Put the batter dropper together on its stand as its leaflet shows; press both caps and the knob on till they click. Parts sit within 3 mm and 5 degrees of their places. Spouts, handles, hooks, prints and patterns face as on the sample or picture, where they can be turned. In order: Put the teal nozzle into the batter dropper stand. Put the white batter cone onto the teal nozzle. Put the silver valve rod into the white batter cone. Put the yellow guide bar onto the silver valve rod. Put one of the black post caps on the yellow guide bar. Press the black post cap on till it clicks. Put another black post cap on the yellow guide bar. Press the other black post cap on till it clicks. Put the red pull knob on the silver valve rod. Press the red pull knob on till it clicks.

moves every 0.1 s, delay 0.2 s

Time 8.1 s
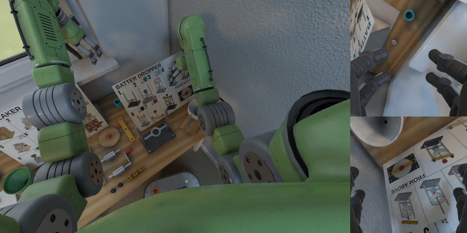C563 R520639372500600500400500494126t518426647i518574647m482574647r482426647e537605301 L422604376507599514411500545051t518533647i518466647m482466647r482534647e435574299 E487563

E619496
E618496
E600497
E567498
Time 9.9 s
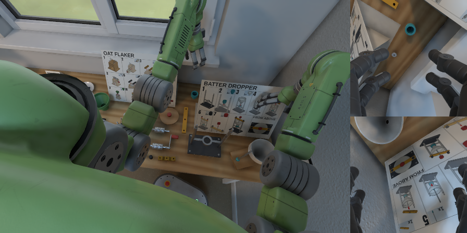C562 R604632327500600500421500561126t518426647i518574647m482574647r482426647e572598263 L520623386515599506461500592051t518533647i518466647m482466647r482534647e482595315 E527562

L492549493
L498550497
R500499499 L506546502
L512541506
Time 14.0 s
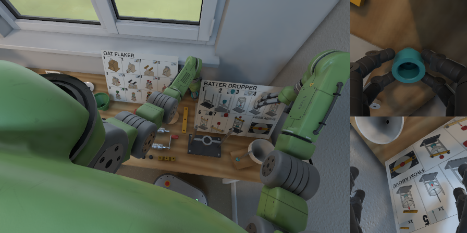C562 R604632327500600500421500561126t518426647i518574647m482574647r482426647e571598263 L532690393515599506461500592030t518522647i518476647m482476647r482524647e489613321 E527562

Lt500500499i500501500m500500499r500495500
Lt500497499i500503499m500503499r500498499
Lt500492497i500510497m500511497r500491497
Lt500487495i500517494m500518494r500485494
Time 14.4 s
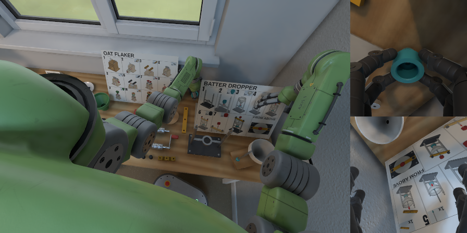C562 R604632327500600500421500561126t518426647i518574647m482574647r482426647e571598263 L532690393514599506461500592027t518520647i518477647m482476647r482521647e489613321 E527562

Lt500486495i500519493m500519493r500483493
Li500517494m500518494r500484494
hold
Lt499488496i500517494
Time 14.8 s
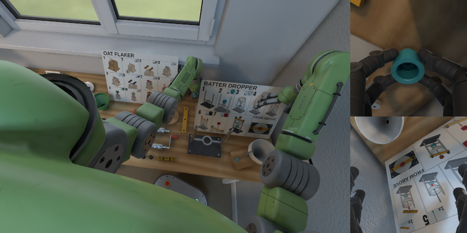C562 R604632327500600500421500561126t518426647i518574647m482574647r482426647e571598263 L532690393515599506461500592022t519518646i518479646m482479646r482519646e489613321 E527562

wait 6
L499489498500499500500
R499499499 L498478497500496500500
L491469493500488500500
L482465489500480500500t499486495i500520493m500520493r500482494
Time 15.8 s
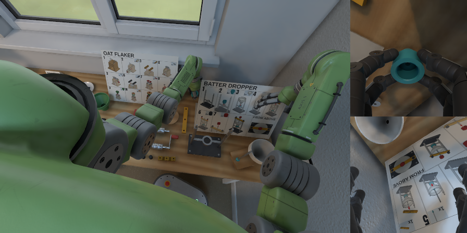C562 R604632327500600500421500561126t518426647i518574647m482574647r482426647e571598263 L531686393514599507459500591022t519518647i518479646m482479646r482519646e488613320 E527562

L475466485500476500500
L472469482499476500500
L472472480499476500500t500486494r500482493
L474474478499476501500
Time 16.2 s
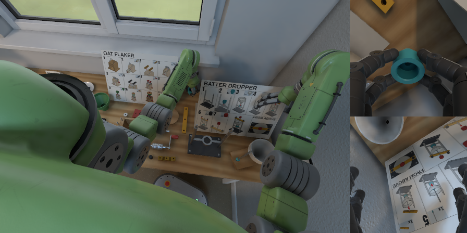C562 R604632327500600500421500561126t518426647i518574647m482574647r482426647e571598263 L523673388512599511435500576022t519518647i518480646m482479646r482519646e484617313 E527562

L474473473499475501500
L476472469499474501500
L484472464499473500500
L494474461499475500500
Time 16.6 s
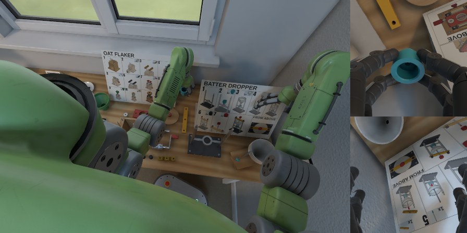C562 R604632327500600500421500561126t518426647i518574647m482574647r482426647e571598263 L512661378508599514412500547022t519517646i518479646m482479646r482519646e478620302 E527562

L502478465499481501500
L508483471499488501500
L511488478499494501500
L510492484
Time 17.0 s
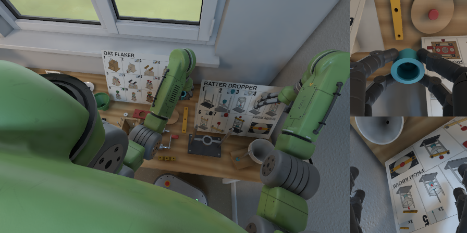C562 R605632328500600500421500561126t518426647i518574647m482574647r482426647e572598263 L510650364503599516401500517022t519517646i518479646m482479646r482519646e475620292 E527562

L506495491
hold
hold
hold
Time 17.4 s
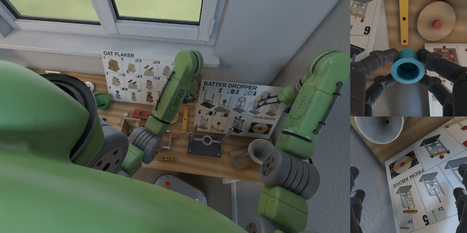C562 R604632328500600500421500561126t518426647i518574647m482574647r482426647e571598263 L513647358502599516401499513022t519517646i518479646m482479646r482519646e476619289 E527562

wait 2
B496500500
Lt499486495i501520492m501519493r501482493 B486500500
B472500500
R497497494500500500500 L497497495 B458500500
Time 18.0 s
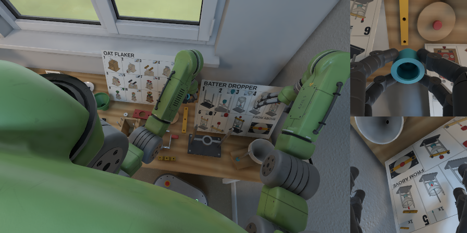C562 R604632327500600500421500561126t518426647i518574647m482574647r482426647e570598261 L513648357501599515401499514022t519517646i518479646m482479646r482519646e475618287 E527562

B448500500
B442500500
Li501520492m501519493r501482493 B442500500
Li501520492m501519493r501482493 B447500500
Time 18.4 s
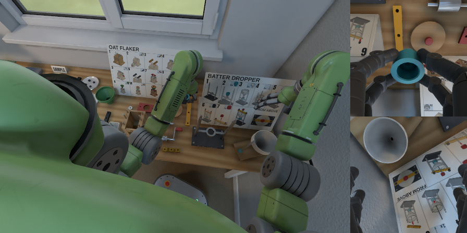C562 R604632326500600500421500561126t518426647i518574647m482574647r482426647e569597259 L513647357502599515401499514022t519518647i518480646m482479646r482519646e473618284 E527562

Li501520492m501519493r501482493 B456500500
Li501520492m501519493r501482493 B468500500
Li501520492m501519493r501482493 B482500500
Li501520492m501519493r501482493
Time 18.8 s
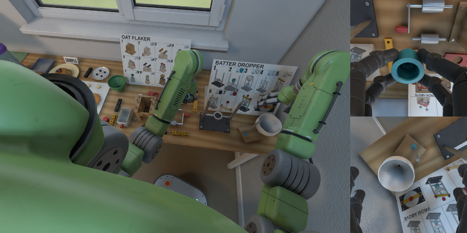C562 R605632328500600500421500561126t518426647i518574647m482574647r482426647e572598264 L514647359502599516401500514022t519518647i518480646m482479646r482519646e476619290 E527562

Li501520492m501519493r501482493
Li501520492m501519493r501482493
Li502520492m502519493r502482493
Li502520492m502519493r502482493
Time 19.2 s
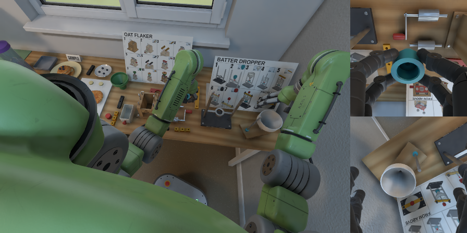C562 R605632328500600500421500561126t518426647i518574647m482574647r482426647e572597264 L514648358502599515401499514022t519518647i518480646m482479646r482519646e476619289 E527562

Lt499486494i502520492m502519493r502482493
Li502520492m502519493r502482493
Li502520492m502519493r502482493
Li502520492m502519493r502482493
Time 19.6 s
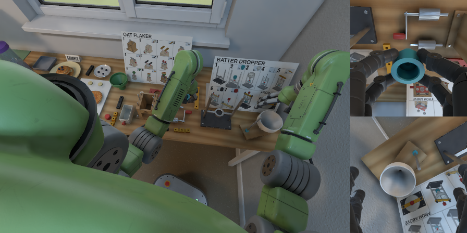C562 R604632327500600500421500561126t518426647i518574647m482574647r482426647e571597263 L513647358502599515401499514022t519518646i518480646m482479646r482519646e476619289 E527562

Li502520492m502519493r502482493
L502500496i502520492m502519493r502482493
L507500489i502520492m502519493r502482493
L515500481i502520492m502519493r502482493e501499493
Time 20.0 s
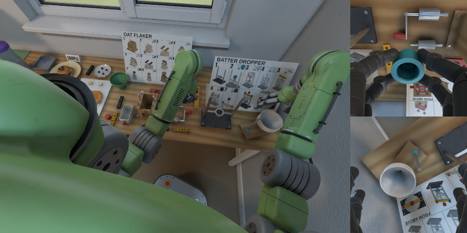C562 R604632327500600500421500561126t518426647i518574647m482574647r482426647e572597263 L513648358501599515401499514022t519518646i518480646m482479646r482519646e476618289 E527562

L524502473i502520492m502519493r502482493e502499490
L530504467i502520492m502519493r502482493e504502490
L533506466i502520492m502519493r502482493e506505492
L535507468i502520492m502519493r502482493e508504493
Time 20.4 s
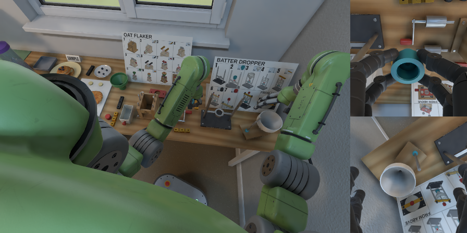C562 R604633327500600500421500561126t518426647i518574647m482574647r482426647e572598263 L522649349501599516401499514022t519518646i518480646m482479646r482519646e477620284 E527562

L536509470i502520492m502519493r502482493
L536511472i502520492m502519493r502482493
L537513474i502520492m502519493r502482493
L537513477i502520492m502519493r502482493
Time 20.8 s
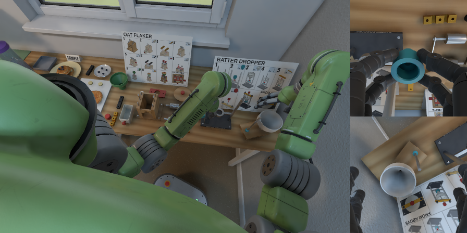C562 R604632327500600500421500561126t518426647i518574647m482574647r482426647e571597263 L537652335501599516401499513022t519518646i518480646m482479646r482519646e481621282 E527562

L534512481i502520492m502519493r502482493
L527510486500500498500i502520492m502519493r502482493
L518507490i502520492m502519493r502482493
L509503495i502520492m502519493r502482493
